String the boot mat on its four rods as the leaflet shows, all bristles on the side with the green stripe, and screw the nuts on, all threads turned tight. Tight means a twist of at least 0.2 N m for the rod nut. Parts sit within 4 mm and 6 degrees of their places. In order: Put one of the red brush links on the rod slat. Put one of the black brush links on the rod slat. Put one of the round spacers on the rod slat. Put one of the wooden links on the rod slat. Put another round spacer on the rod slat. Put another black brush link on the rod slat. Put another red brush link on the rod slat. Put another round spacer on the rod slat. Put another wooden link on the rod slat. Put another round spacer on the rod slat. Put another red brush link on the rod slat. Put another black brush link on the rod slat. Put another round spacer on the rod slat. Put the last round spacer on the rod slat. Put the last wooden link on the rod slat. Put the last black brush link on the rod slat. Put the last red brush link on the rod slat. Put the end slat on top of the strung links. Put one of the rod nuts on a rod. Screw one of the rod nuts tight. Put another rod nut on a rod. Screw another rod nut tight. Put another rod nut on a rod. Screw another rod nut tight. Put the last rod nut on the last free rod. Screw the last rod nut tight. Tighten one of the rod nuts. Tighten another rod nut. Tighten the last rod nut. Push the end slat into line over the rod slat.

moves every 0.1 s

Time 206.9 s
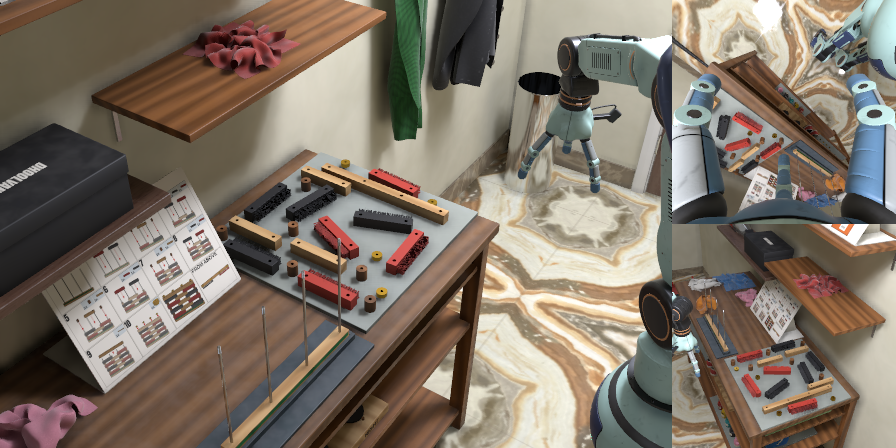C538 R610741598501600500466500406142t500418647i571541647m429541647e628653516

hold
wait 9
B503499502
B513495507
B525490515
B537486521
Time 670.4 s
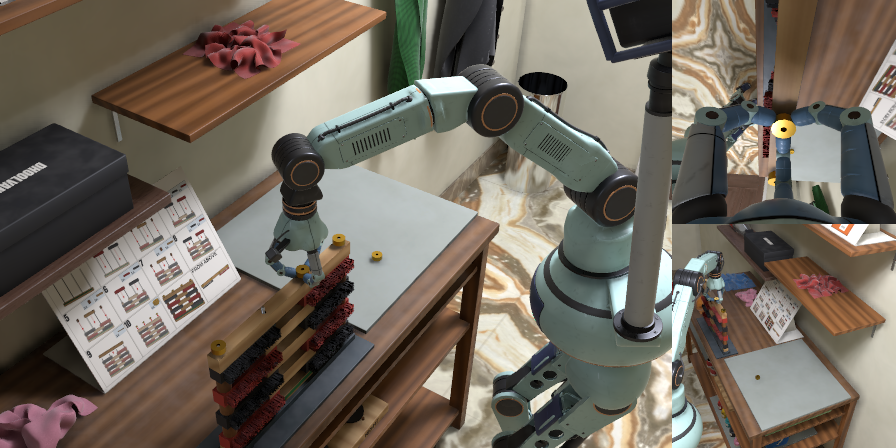C538 R480757536500600501458499591020t500481632i515509632m484508632e561683565

R500500499500554500500
R500500500500555500500
R499500500500555500500i493496496
R499500500500554500500t500503498i495497497m505497497
R500500500500554500500t500501499i498499499m502499499
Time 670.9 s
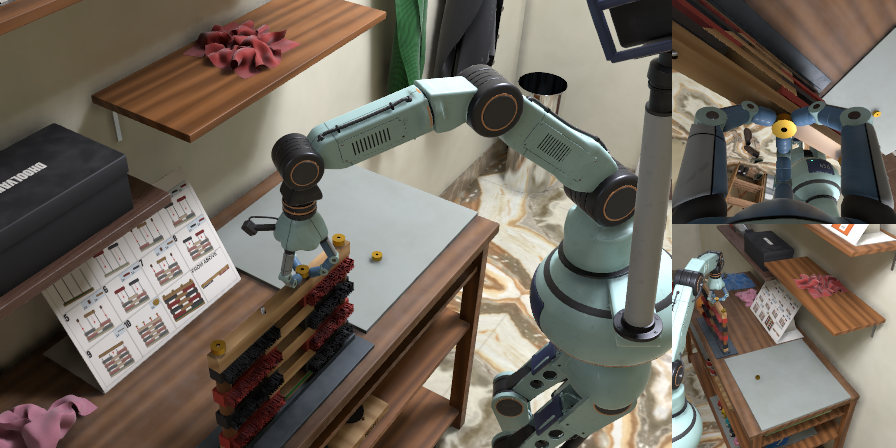C538 R480757536500600500556499583020t500481632i516509632m484509632e561683565

R500500500500551500500t500499500i501501500m499500500
R500500499500532500500t500497500i502502500m497502500
R500500500500508500500t500496500i503502500m496502500
R500500500500479500500
R500499500500456500500i502501500
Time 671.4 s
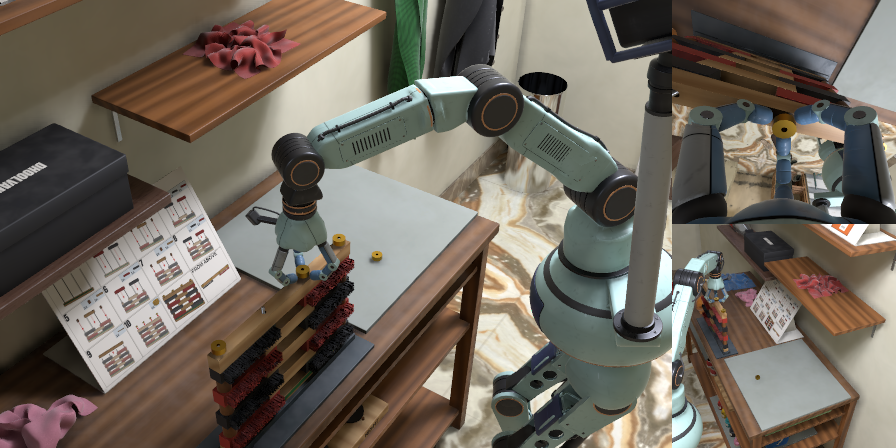C538 R480757536500600500574500567028t500477632i519511633m480511632e561683565

R500499500500447500500i502501500m499501500
R500500500500446500500
R500500500500445500500
R500500500500445501500t500499501
R500500500500446501500
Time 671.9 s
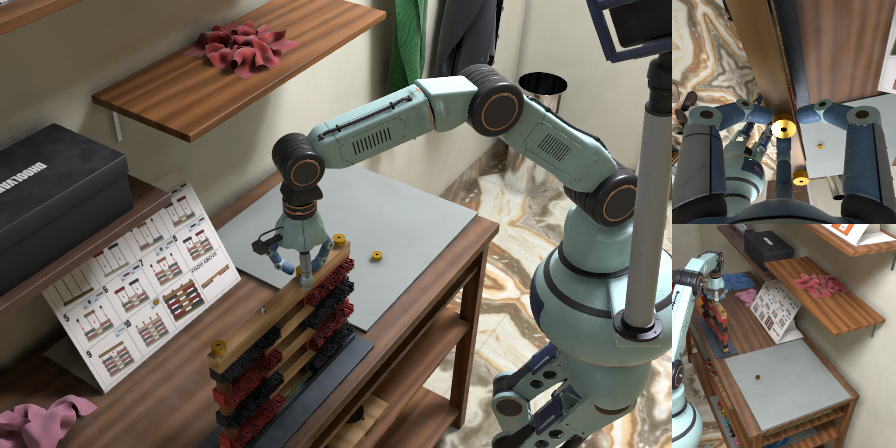C538 R480757535500600500481500598031t500477632i520512633m480511632e561682565

R500500500500445500500
R500500500500445500500
R500500500500446500500
R500499500500446501500
R500500500500445501500
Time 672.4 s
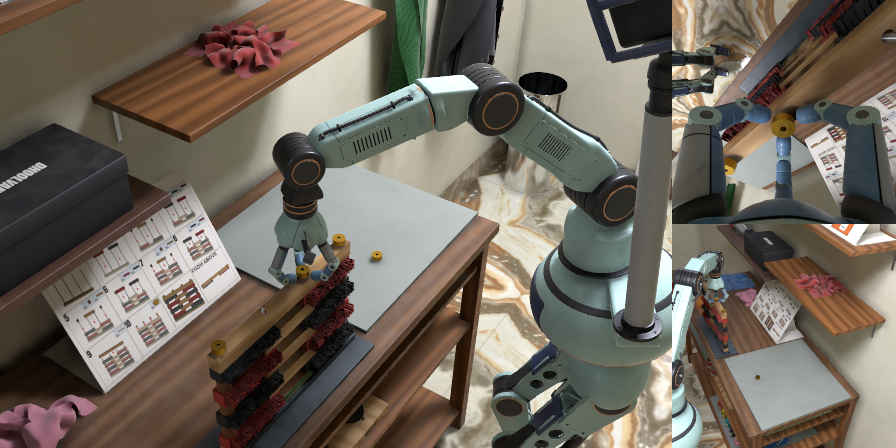C538 R480757535499600500403499523031t500476633i520512633m480511632e561682565

R500500500500446500500
R500500500501445500500
R500500500501445500500
R500500500500446500500
R500500500500445500500
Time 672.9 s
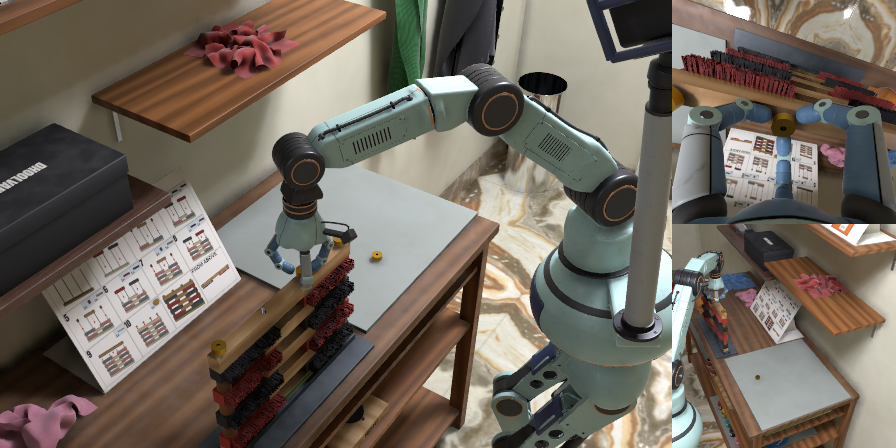C538 R480757535500600500431500427031t500476633i520512633m480511632e561682565

R500500500500446501500
R500500500500446501500
R500500500500445500500
R500500500500445500500
R500500500500445501500
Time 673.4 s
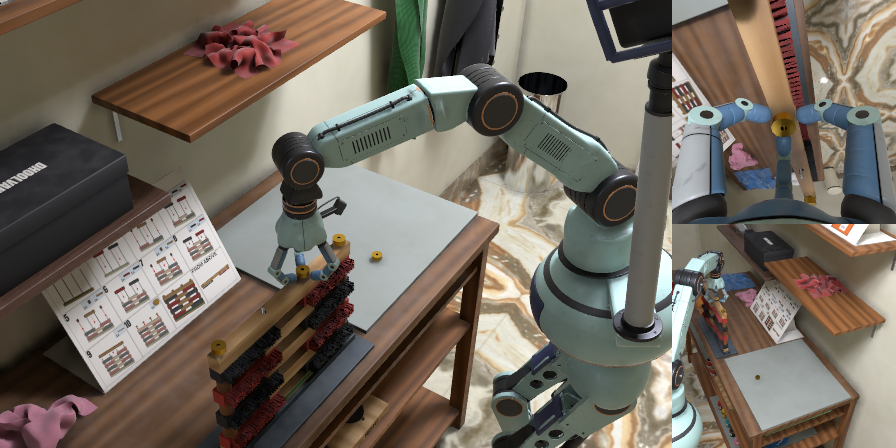C538 R480757535500600499527499404031t500476633i520512633m480511632e561682566

R500500500500445501500
R500500500501445500500
R500500500501445500500
R500500500500445501500t500506500i496498500m504498501
R500500500500446501500
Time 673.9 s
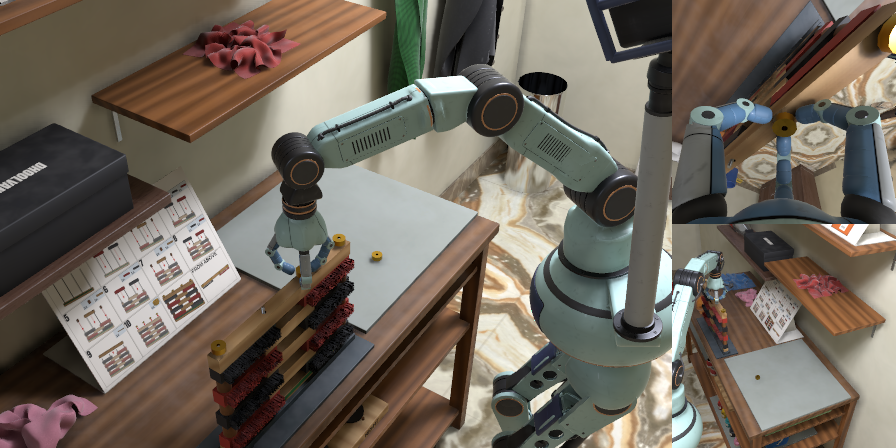C538 R480757535500600500594500466030t500477633i520511633m480511632e561682565

R500500500500449500500i496498500m504498500
R500500500500468500500t500504500i496497500m505497500
R500500500500489500500t500499500i500499500m501500500
Rt500501498i497497498m503498498
Rt500503496i494496495m506497495
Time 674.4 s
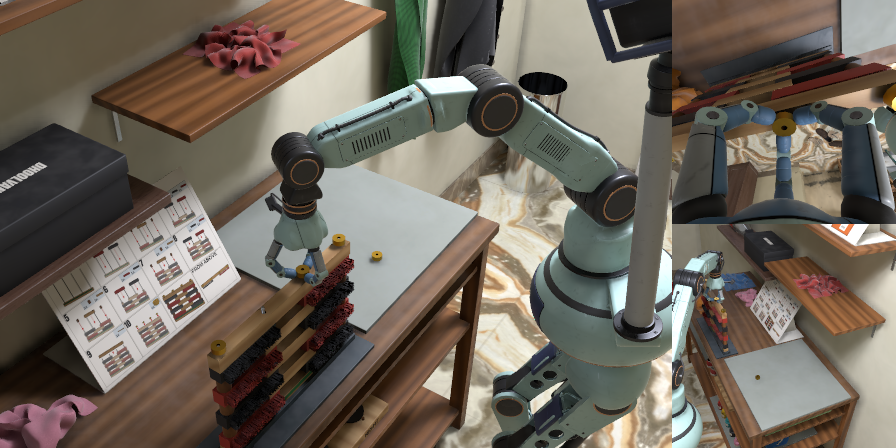C538 R480757535501600500599499515022t500481633i517510633m484509633e561683565

R499501500500504500500t500503497i494496496m506497496
R499500500500523500500m505498497
R500499500500544500500t500502499i495497497
R500499500500554500500
R500500500500554500500t500503499i494497497m505497497
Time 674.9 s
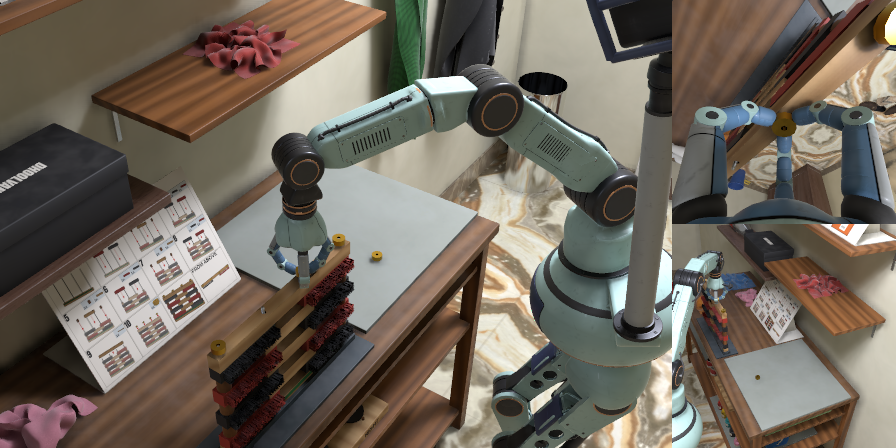C538 R480757535500600500587500450021t500481632i516509632m485509632e561683565

R500500501500554500500t500504498i493496496m506496496
R500499501499554500500
R500499500499555499500
R500500500500555499500
R500500500500555499500m506496496
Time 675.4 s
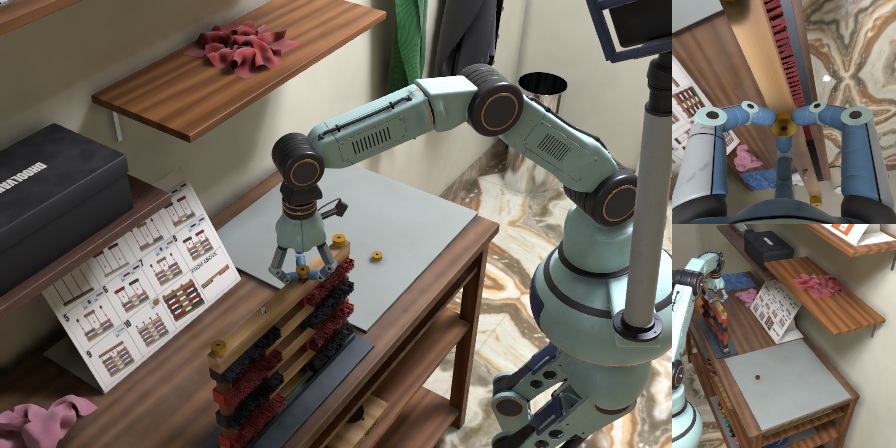C538 R480757535500600500502500400020t500482632i516509632m485509632e561682565

R500499500500556500500
R500499500500556500500
R500500500500555500500
R501500500499554500500
R501500500499554499500
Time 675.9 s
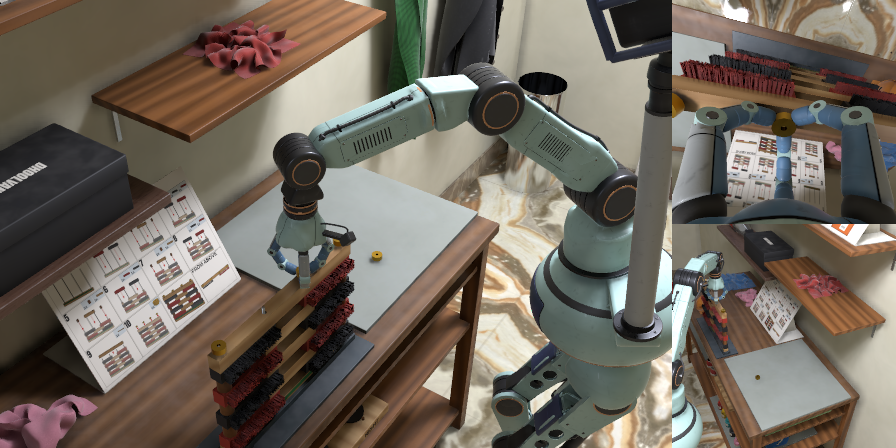C538 R480757536499600500414499448020t500482632i516508632m485509632e562682566

R500500500500554499500
R500500500500555500500
R500500499500555500500
R500500499500555499500
R500500499500555500500
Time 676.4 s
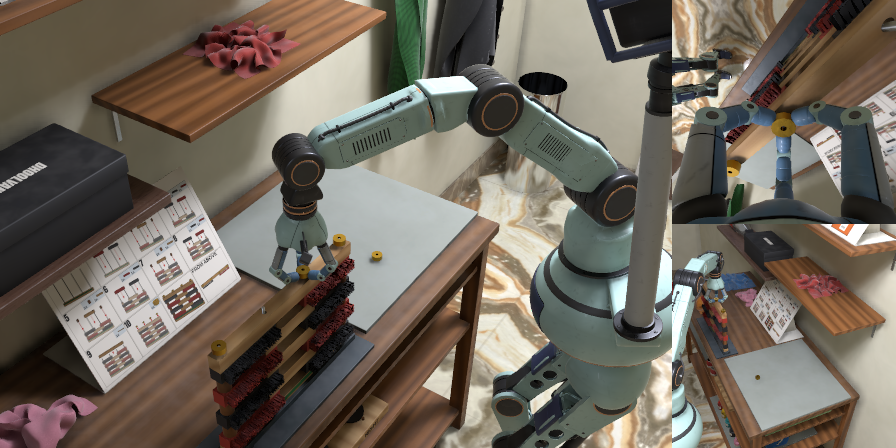C538 R480757536500600501413500549020t500481632i516508632m485509632e561683565

R499500499500555500500
R499500499499554500500
R499500499500555500500
R499500499500554500500
R499500499500554500500i493496495m506495496
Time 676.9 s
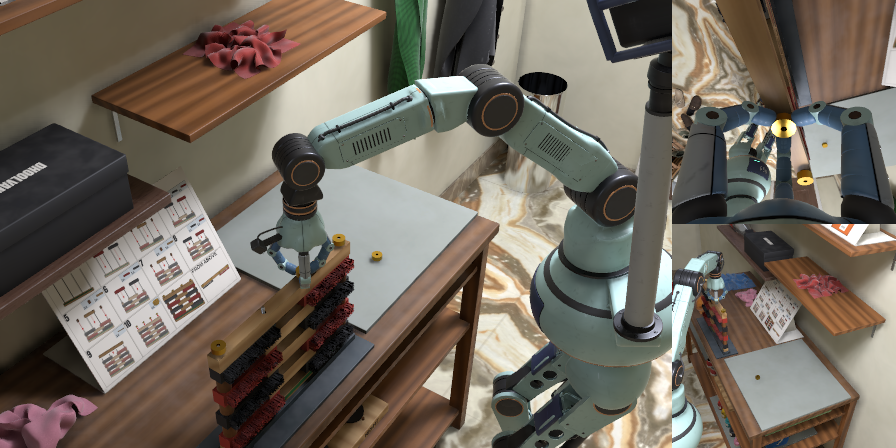C538 R480757536500600500487500599020t500482632i516509632m484509632e561683565

R499500499500555500500
R499500499500554500500t500503499i495497497m504496498
R499500499500554500500t500501499i498499499m502499499
R499500499500551500500t500499500i501500500m499501500
R499500500500532500500t500497500i503501500m498502500
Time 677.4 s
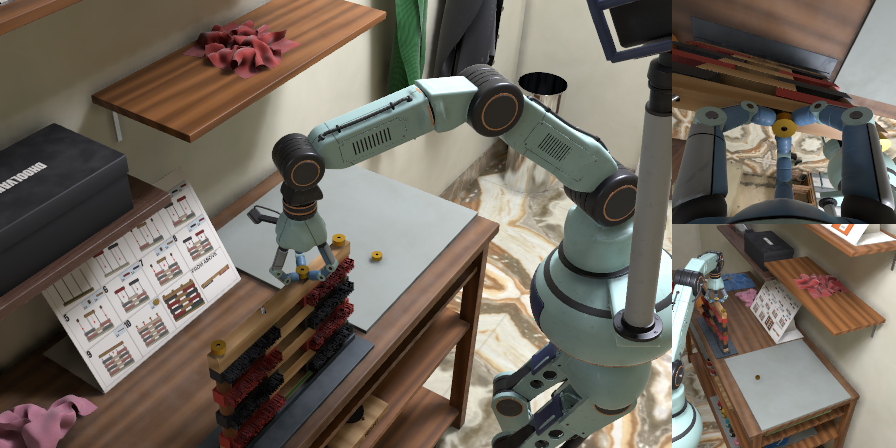C538 R480757535500600500581500558022t500481632i517509632m483510633e561683565

R499500500500507500500t500496500i503502500m497502500
R500500500500478500500
R500500500500456500500
R500499500500447500500t500499500i501501500m499500500
R500500500500446500500m499500500
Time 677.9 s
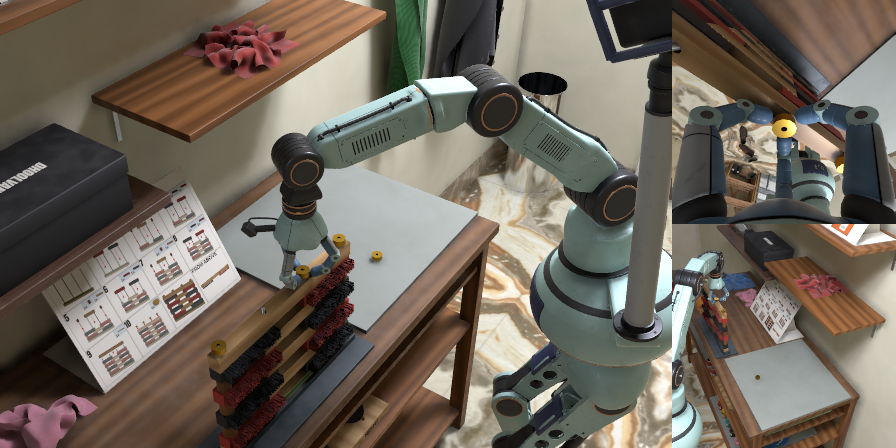C538 R480757535500600500533500594029t500477632i520511632m480511633e561683565

R500500500500445500500i501501500
R500500500500445501500t500499501m499501500
R500500500500445501500
R500500500500446500500
R500500500500446500500
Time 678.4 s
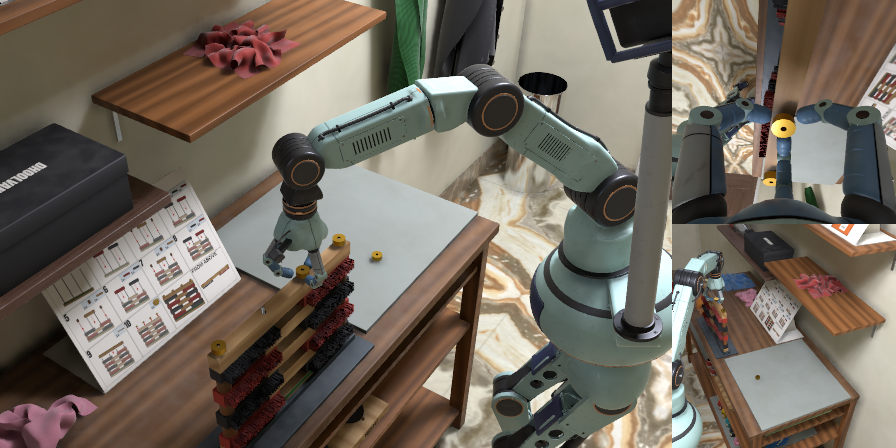C538 R480757535500600500434500576031t500476633i520512632m479512633e561682565

R500500500500445500500
R500499500500446501500
R500500500500445501500
R500500500500446500500
R500500500501446500500
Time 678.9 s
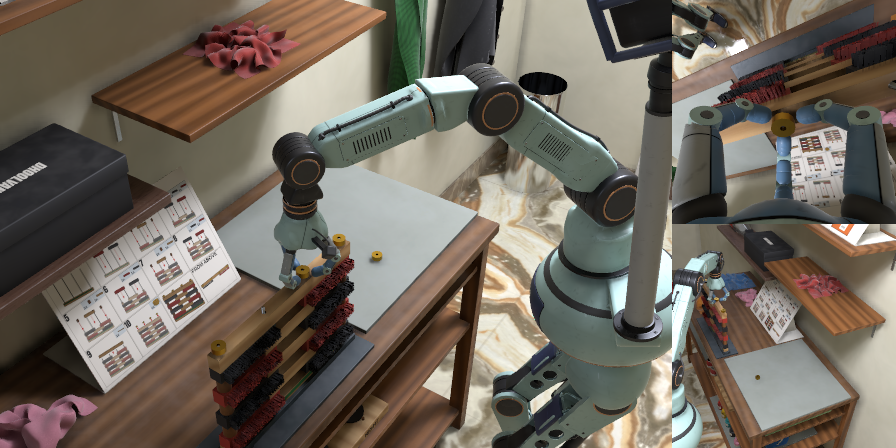C538 R480757535500600500402500482031t500476633i520512632m479512633e561682565

R500500500501445500500
R500500500500446500500
R500500500500446500500
R500500500500446501500
R500500500500446501500
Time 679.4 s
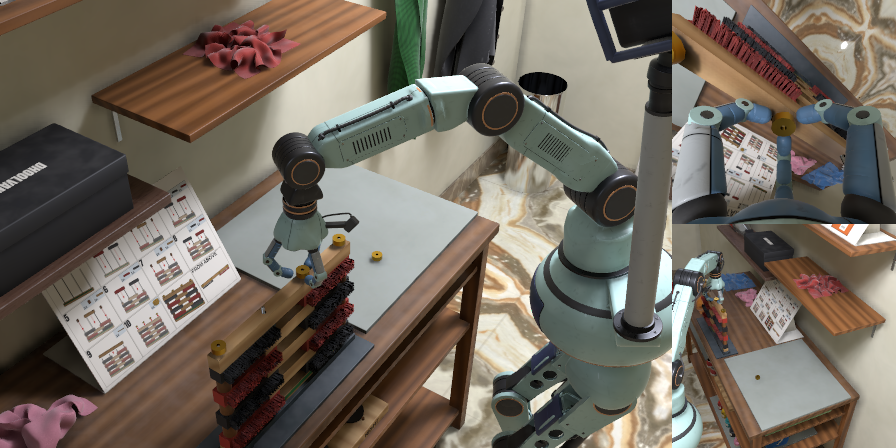C538 R480757535500600500466500406031t500476633i520512632m479512633e561682565

R500500500500445500500
R500500500500446500500
R500500500500445501500
R500500500500446501500
R500500500501446500500
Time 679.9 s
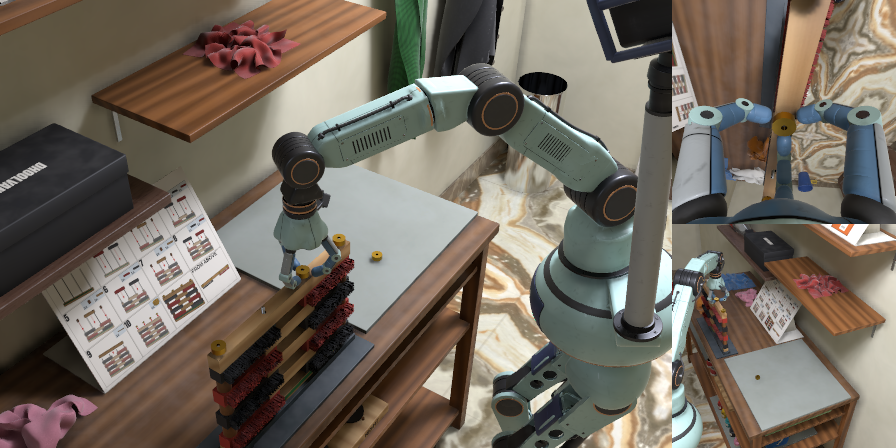C538 R480757535500600499556499417031t500476633i520512632m479512633e561682566

R500500500501445500500
R500500500500444501500t500505500i496497500m504497500
R500500500500445501500
R500500500500450500500t500505500m504497500
R500500500500469500500t500504500i496498500m505498500
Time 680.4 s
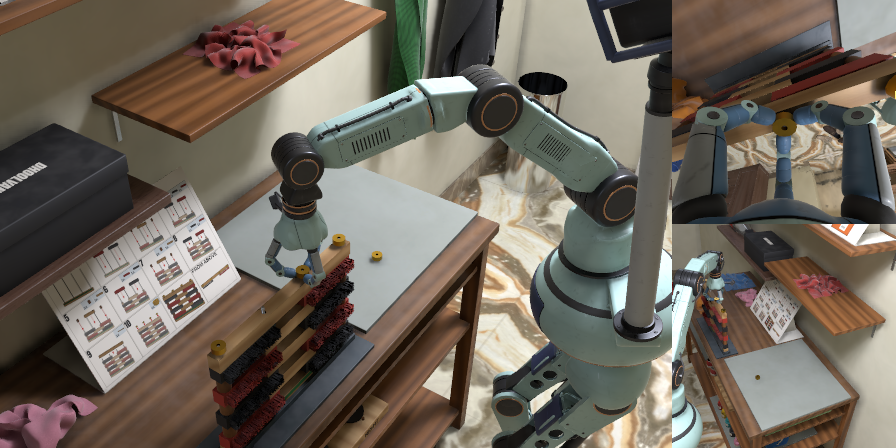C538 R480757535501600500599499510023t500481633i517510633m483509633e561683565

Ri500499500m505498500
Rt500500499i498498499m502499499
R500500500500500500500t500501497i495496496m505498496
Rt500502497i494496496
R500500500500504500500m505498496
R499500500500523500500m504498497
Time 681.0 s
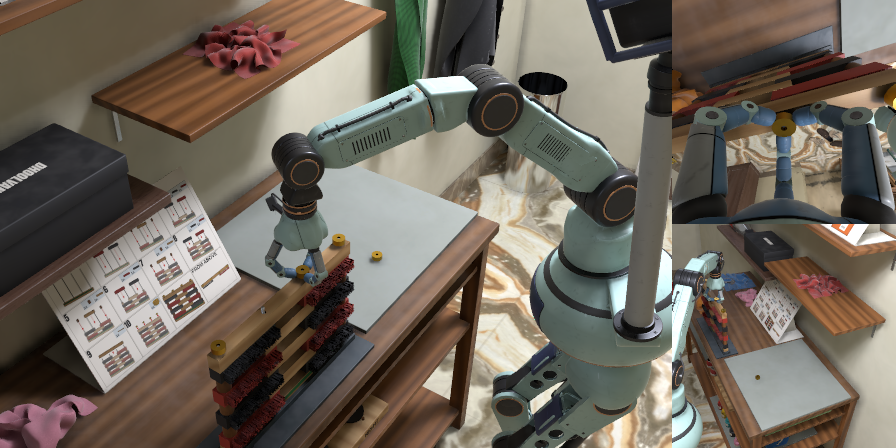C538 R480757536500600500599500512021t500481632i516510632m484509632e561683565

R499500500500544500500
R500500500500553500500
R500499500500554500500t500503498i494497496m504496497
R500499500499555499500t500504498i493496496m505496496
R500500500499554499500m506495496
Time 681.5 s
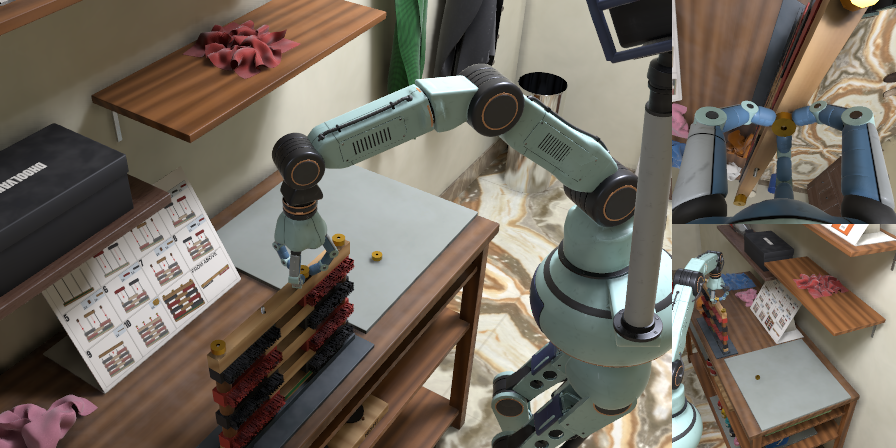C538 R480757535500600500567500426020t500481632i516509632m485509632e561682566

R500500500500554500500
R500499500500555500500
R500499500500555499500
R500500501500555499500
R500500500500555500500
